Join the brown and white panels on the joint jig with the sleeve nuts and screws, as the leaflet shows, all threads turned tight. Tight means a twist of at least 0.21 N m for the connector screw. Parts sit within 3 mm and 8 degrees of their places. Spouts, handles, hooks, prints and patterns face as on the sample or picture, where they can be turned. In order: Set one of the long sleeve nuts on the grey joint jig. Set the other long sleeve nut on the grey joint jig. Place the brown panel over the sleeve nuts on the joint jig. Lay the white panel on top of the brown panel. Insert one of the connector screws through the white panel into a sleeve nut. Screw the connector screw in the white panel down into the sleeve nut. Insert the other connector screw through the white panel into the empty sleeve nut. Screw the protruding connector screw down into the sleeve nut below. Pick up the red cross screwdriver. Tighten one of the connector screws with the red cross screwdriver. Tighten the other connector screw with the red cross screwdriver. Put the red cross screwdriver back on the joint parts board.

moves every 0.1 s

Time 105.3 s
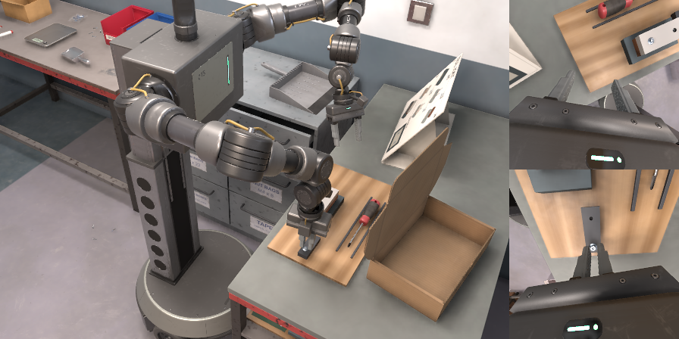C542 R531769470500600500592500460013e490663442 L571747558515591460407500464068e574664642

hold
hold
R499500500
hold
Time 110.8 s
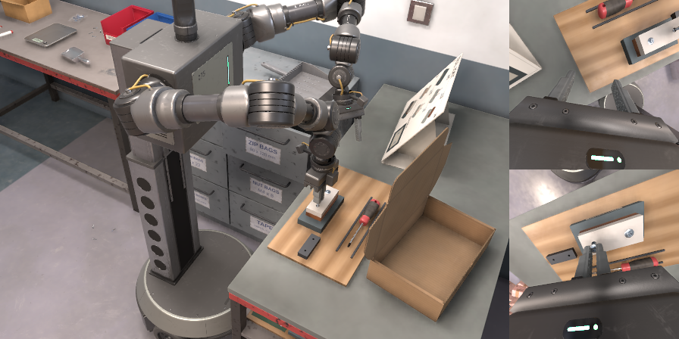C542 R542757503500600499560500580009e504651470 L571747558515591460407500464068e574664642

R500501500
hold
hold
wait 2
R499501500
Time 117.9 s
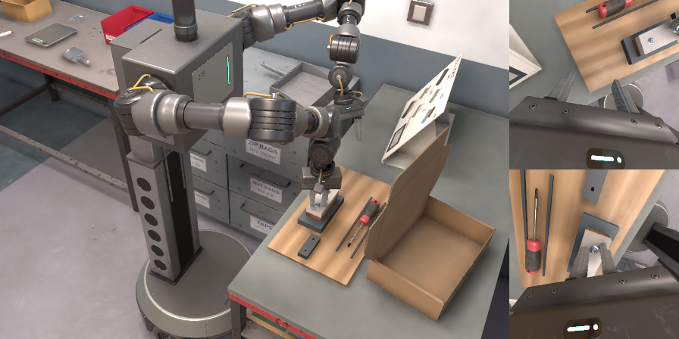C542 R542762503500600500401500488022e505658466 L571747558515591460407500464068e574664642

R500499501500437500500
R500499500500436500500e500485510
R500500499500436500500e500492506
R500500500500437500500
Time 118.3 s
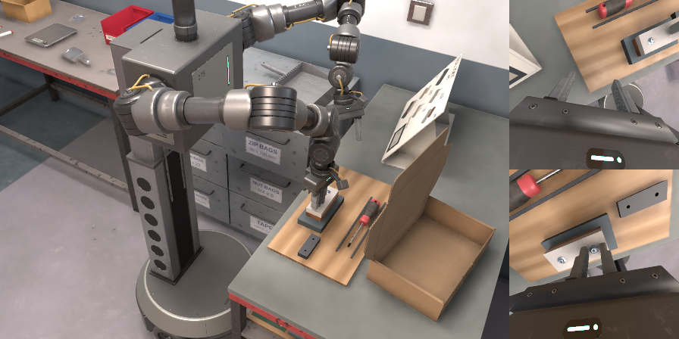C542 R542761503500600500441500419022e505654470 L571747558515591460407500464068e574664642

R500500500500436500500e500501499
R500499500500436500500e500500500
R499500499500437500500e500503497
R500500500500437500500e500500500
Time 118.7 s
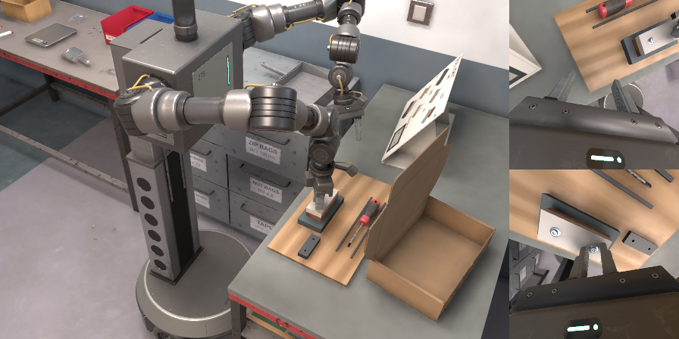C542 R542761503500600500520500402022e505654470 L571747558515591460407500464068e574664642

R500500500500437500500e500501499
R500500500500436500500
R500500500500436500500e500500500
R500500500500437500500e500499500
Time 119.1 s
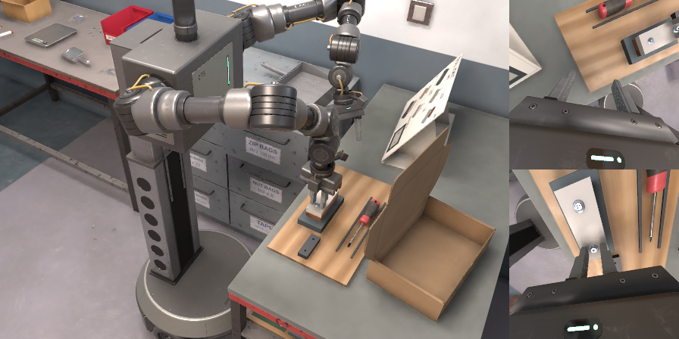C542 R542761503500600500586500449022e505653470 L571747558515591460407500464068e574664642

R499500500500436500500e500503498
R499500500500436500500
R499500500500437500500e500501500
R500499500500436500500
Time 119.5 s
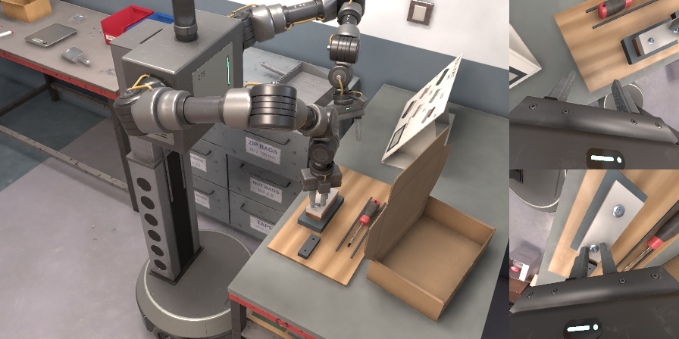C542 R542761503500600500596500529022e505653470 L571747558515591460407500464068e574664642

R500500500500438501500
R500500500500446501500
R500500501500454500500
R500500501500461500500e501483519
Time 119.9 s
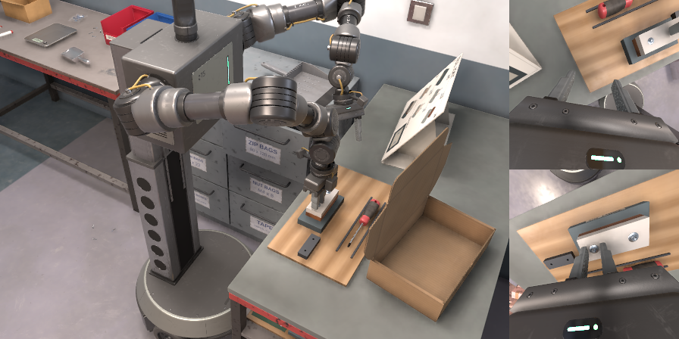C542 R542762503500600500556500583022e506651473 L571747558515591460407500464068e574664642

R500500500500471500500e501478526
R500499499
R499499500500496500500
R499500500500500500486
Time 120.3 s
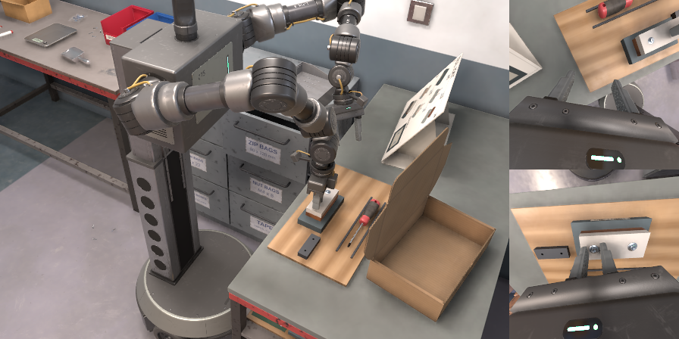C542 R542761503500600500538501592022e506645479 L571747559515591460407500464068e574664642

R500500499
hold
hold
hold
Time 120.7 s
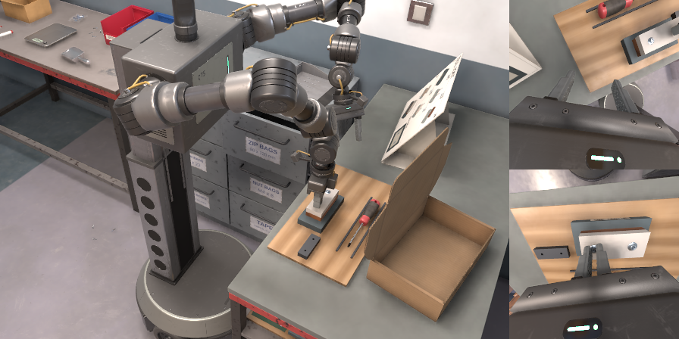C542 R542761503500600500539500592010e506645479 L571747558515591460407500464068e574664642

hold
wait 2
R500500499500523500500e500509489
R500500499500546500500
R500500499500562500500e499524474
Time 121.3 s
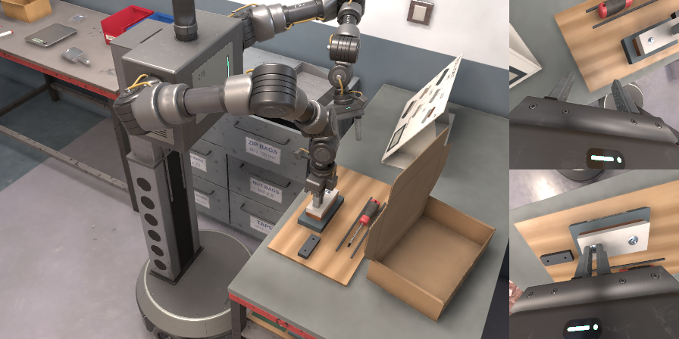C542 R542761503500600500553500584010e506648476 L571747559515591460407500464068e574664642

R500500499499563500500
R499500499499563500500
R499500500500563500500
R499500500500564499500
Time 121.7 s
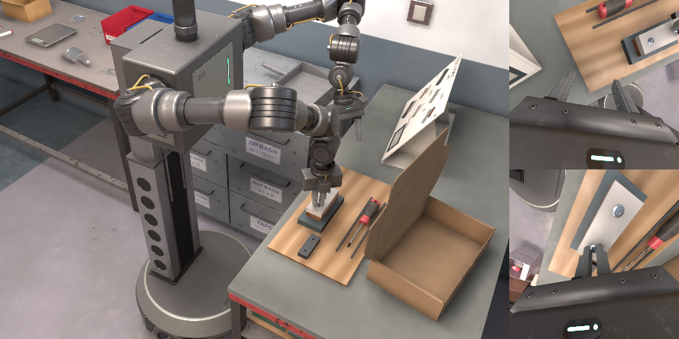C542 R542761503500600500600500508010e505655469 L571747558515591460407500464068e574664642

R499500500500563500500
R500500500500564500500
R500500500500564500500
R500500500500564499500
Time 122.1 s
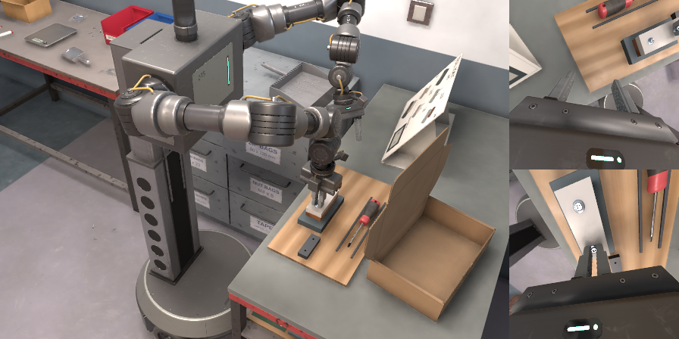C542 R542761503499600500573500432010e505661465 L571747558515591460407500464068e574664642

R500500500500563499500
R500500500500563500500e500508496
R500500500500563500500
R500500500500563500500
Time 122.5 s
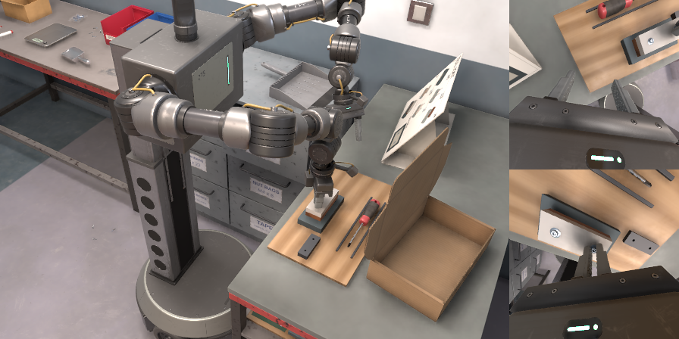C542 R542761503500600500499500400010e505665463 L571747558515591460407500464068e574664642

R500500500500563499500e499512495
R500500500500563500500e500505499
R500500500500563500500e500501500
R500500500500563500500e500501500
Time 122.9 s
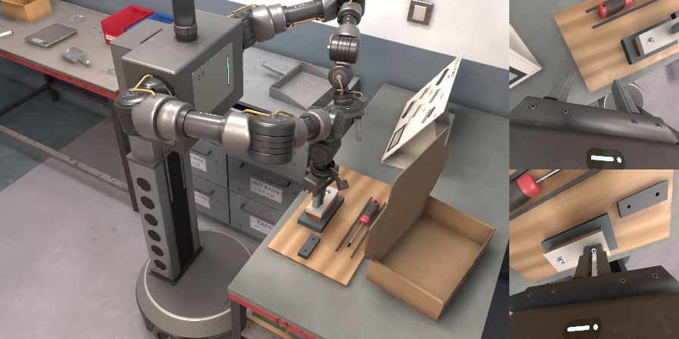C542 R542762503500600500426500433010e505668462 L571747558515591460407500464068e574664642

R499500500500564500500e500504499
R500500500500563500500e500499500
R500500500500564500500e500500500
R500500500500564500500e500498501
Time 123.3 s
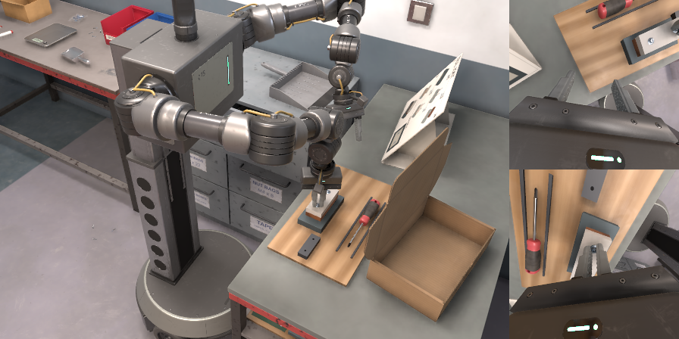C542 R542762503500600500400500499010e505668462 L571747558515591460407500464068e574664642

R500500500500564500500e500500500
R500500500500563500500e500500500
R500500500499564500500e501499502
R500501500499564499500
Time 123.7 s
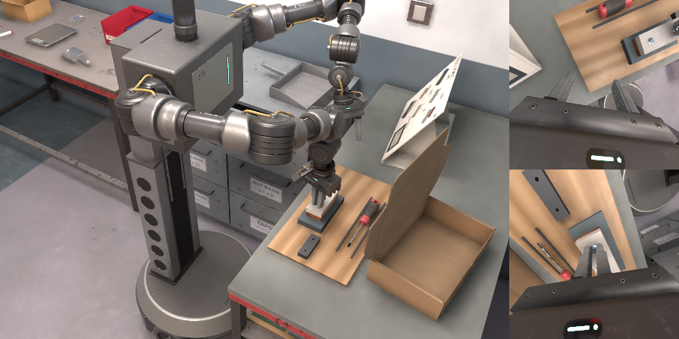C542 R542762503499600500440500580010e505668462 L571747558515591460407500464068e574664642

R500501499500564499500e500506499
R500501499500563499500e499500498
R500501499500560500500
R500500499500541500500
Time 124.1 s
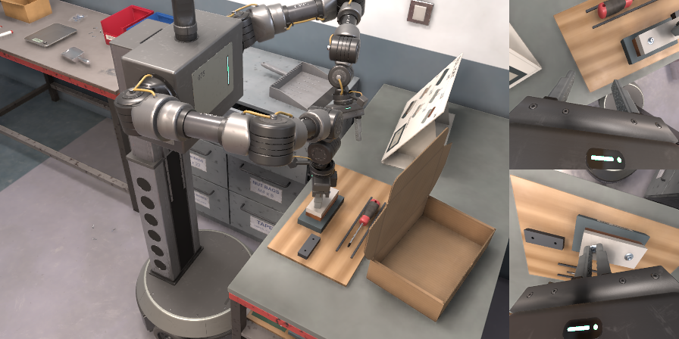C542 R542762503500600499517501599010e505669462 L571747558515591460407500464068e574664642

hold
R500500499500504500500
hold
hold
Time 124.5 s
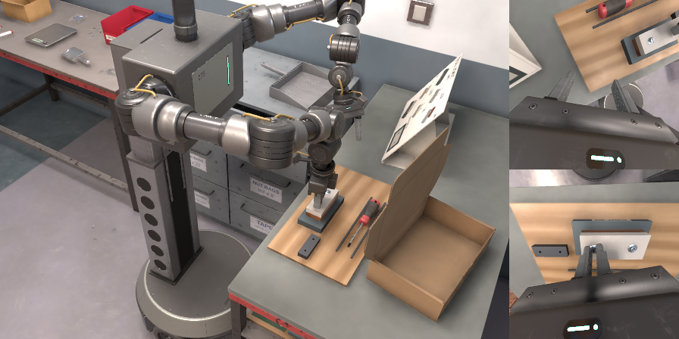C542 R542762503500600500533500594010e505670461 L571747558515591460407500464068e574664642

R500501500500500500512
hold
hold
hold
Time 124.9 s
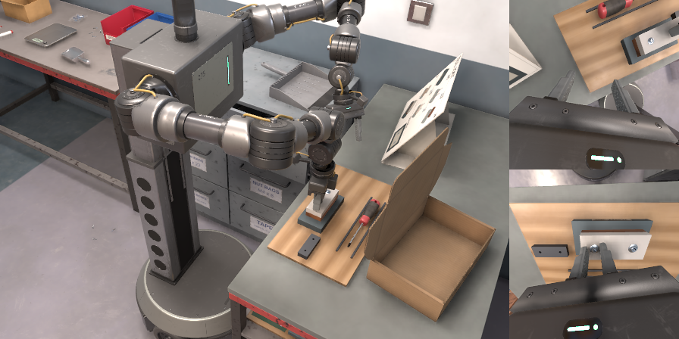C542 R542762503500600500534500594022e505670461 L571747558515591460407500464068e574664642

R499499500500487500500
R499499500500465500500e500490502
R500499500500446500500
R500500500500438500500
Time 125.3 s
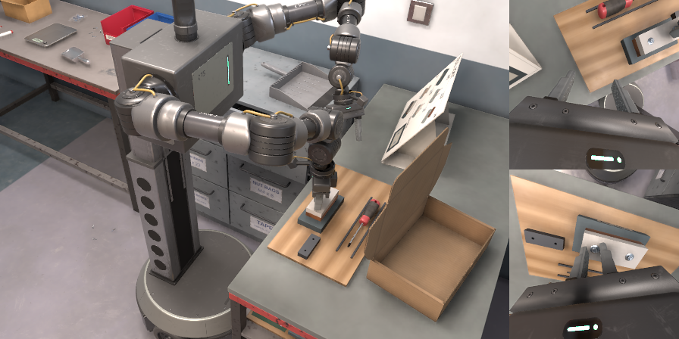C542 R542762503500600500498500600022e505668462 L571747558515591460407500464068e574664642

R500500500500436500500e501486507
R500500500500437500500
R500499500500437500500
R500500500500437500500e501486508
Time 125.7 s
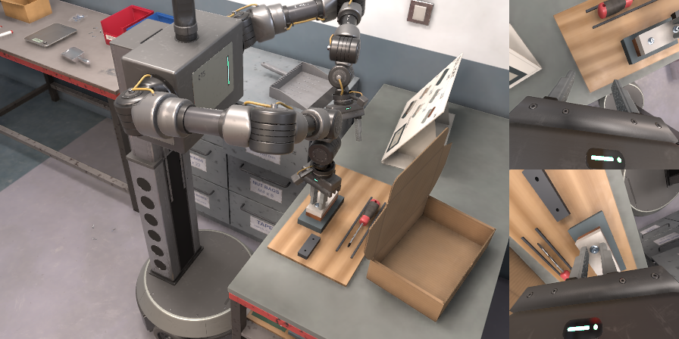C542 R542762503500600500425500566022e505663464 L571747558515591460407500464068e574664642

R500500500500436500500
R500500500500436500500
R499499500500436500500e500485509
R499499500500437500500
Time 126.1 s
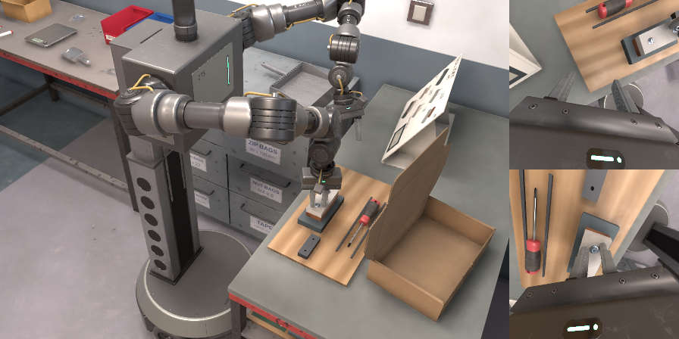C542 R542762503500600500401500488022e505657467 L571747558515591460407500464068e574664642

R500499500500437500500
R500500500500436500500e500494504
R500500500500437500500e500498501
R500500500500436500500e500501499
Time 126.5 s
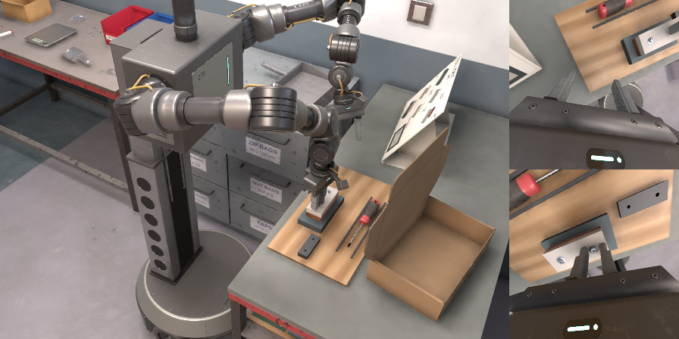C542 R542762503500600499442499419022e505654470 L571747558515591460407500464068e574664642

R500500500500437500500e500500500
R500500500500437500500e500500500
R500500500500437500500e500499500
R500500500500436500500e500499500
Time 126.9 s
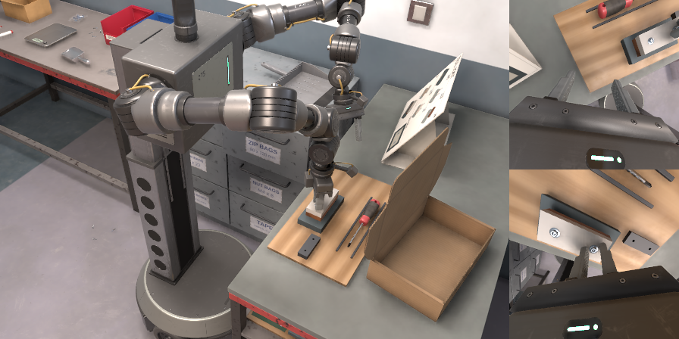C542 R542762503500600499520499402022e505654470 L571747558515591460407500464068e574664642

R499500500500436500500e500502498
R499500500500436501500
R500500500500437501500e500502499
R500500500500437500500
